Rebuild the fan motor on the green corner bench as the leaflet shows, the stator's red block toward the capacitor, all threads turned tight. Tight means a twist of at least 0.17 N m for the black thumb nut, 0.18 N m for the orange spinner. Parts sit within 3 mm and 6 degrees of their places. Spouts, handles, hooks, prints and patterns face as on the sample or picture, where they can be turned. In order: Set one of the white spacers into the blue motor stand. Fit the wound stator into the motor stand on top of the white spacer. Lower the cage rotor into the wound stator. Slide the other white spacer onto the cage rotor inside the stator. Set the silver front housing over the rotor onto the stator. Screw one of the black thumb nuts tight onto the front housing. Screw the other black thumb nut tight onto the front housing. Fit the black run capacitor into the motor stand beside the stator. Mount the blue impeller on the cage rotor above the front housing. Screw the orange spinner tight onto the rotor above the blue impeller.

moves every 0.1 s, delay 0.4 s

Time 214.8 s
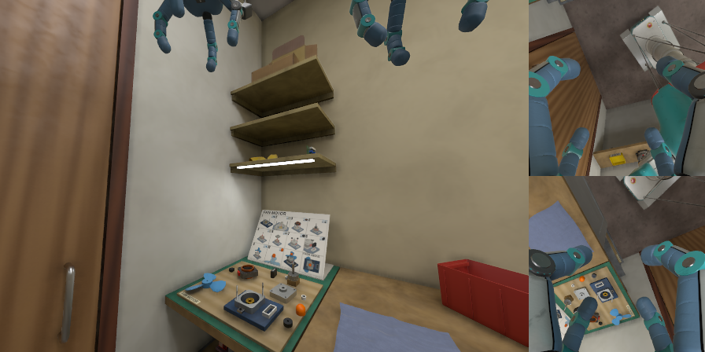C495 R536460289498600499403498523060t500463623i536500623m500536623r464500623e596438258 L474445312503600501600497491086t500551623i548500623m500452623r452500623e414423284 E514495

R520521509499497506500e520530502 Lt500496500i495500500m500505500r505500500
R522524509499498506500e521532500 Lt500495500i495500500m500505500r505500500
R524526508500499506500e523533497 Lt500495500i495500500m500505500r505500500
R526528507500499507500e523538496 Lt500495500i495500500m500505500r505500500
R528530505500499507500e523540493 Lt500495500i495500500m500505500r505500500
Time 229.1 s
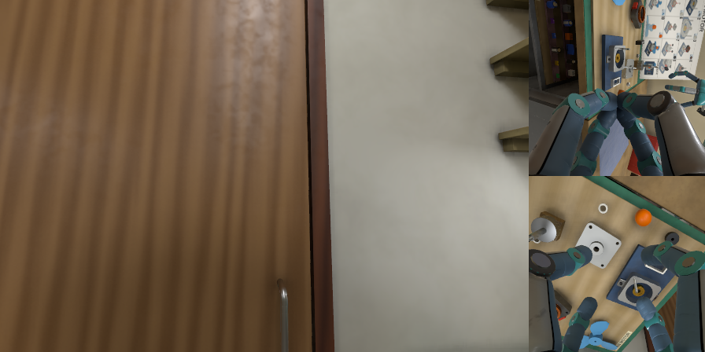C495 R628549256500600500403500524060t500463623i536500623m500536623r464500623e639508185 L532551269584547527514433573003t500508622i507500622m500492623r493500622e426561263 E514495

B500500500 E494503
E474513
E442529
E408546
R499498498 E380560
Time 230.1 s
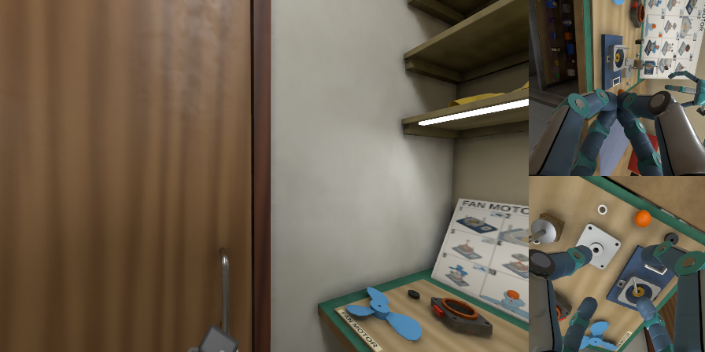C504 R612545295500600500400500491060t500463623i536500623m500536623r464500623e646505233 L517547277571547553490433573003t500508622i507500622m500492623r493500622e419558237 E495504

R500499500
hold
hold
hold
hold
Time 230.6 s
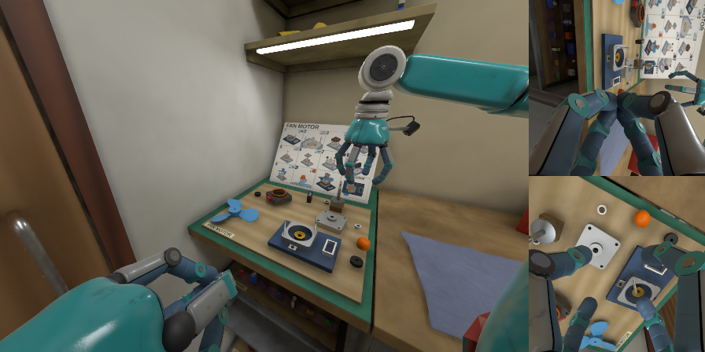C522 R550538348500600500424500435060t500463623i536500623m500536623r464500623e614497317 L485540277526547584449433553003t500508622i507500622m500492623r493500622e428550187 E459523

hold
R503503502500502500500t500501500i499500500m500499500r501500500e504497498
R507508504500504500500t500510500i490500500m500490500r510500500e505494497
R512520506500507500500t500511500i488500500m500488500r512500500e509496493
R515532508500510500500t500511500i488500500m500488500r512500500e509505490
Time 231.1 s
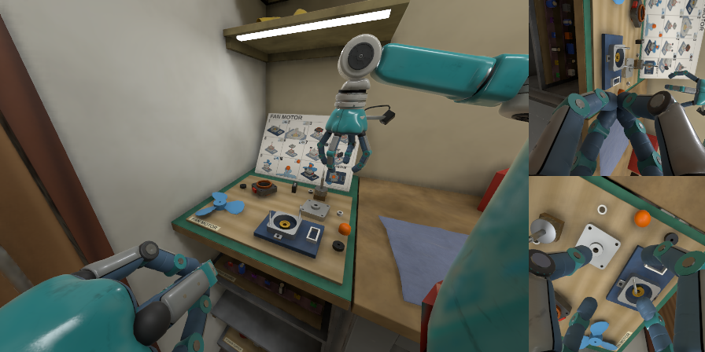C524 R544537351500600500428500431060t500463623i536500623m500536623r464500623e610497323 L482539277522547586446433551003t500508622i507500622m500492623r493500622e430550184 E456524

R516539510500511500500t500503499i496500499m500496499r504500499
R515541510501511500500t500514495i480500492m500480492r520500492
R513541508501511500500t500504500i496500500m500496500r504500500
R511538505501511500500t500502501
R508529503500509500500t500499501i500500501m500500501r500500501
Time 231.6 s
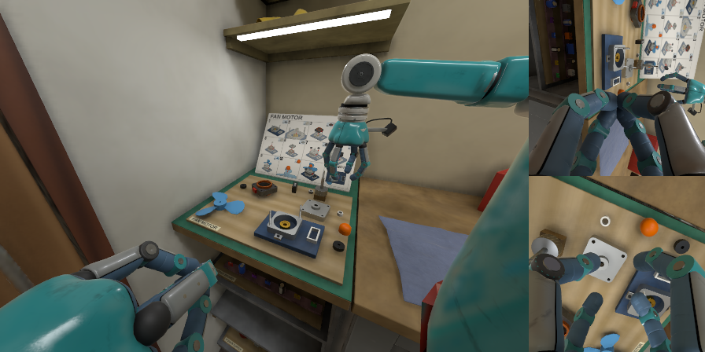C524 R548546353500600500421500439040t500473623i527500623m500527623r473500623e613496320 L482539277522547586446433551003t500508622i507500622m500492623r493500622e430550184 E456524

R504520502500507500500t500514493i480500489m500480489r520500489
R501510501t500503499i495500498m500495498r505500498
Rt500509496i487500494m500487494r513500494
Rt500491505i513500507m500513507r487500507
Rt500493504
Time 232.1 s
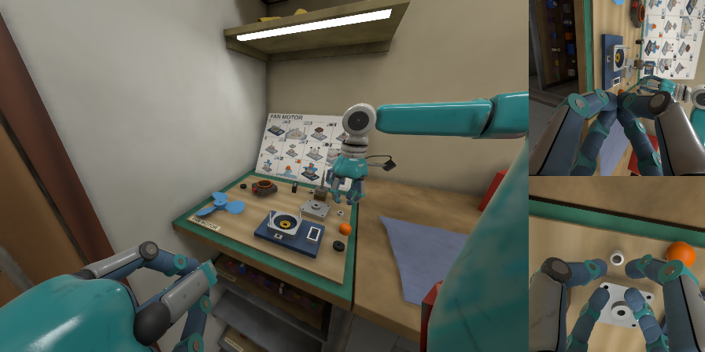C524 R555567357500600500411500455027t500479622i519500622m500519622r481500622e614505315 L482539277522547586446433551003t500508622i507500622m500492623r493500622e430550184 E456524

R500500499500501500500i512500505m500512505r488500505
R499506499
R499513498
R499515498
R500514499501500500500
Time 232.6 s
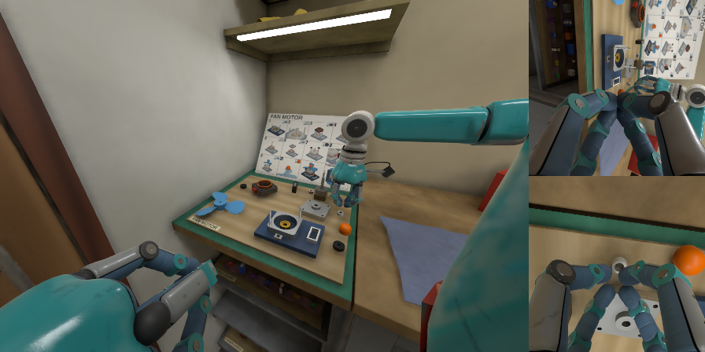C524 R555570358500600500409500458014t500485621i511500620m500512620r489500620e613507315 L482539277522547586446433551003t500508622i507500622m500492623r493500622e430550184 E456524

R500508499
hold
hold
Rt500505500i496500500m500496500r504500500
Rm500495500
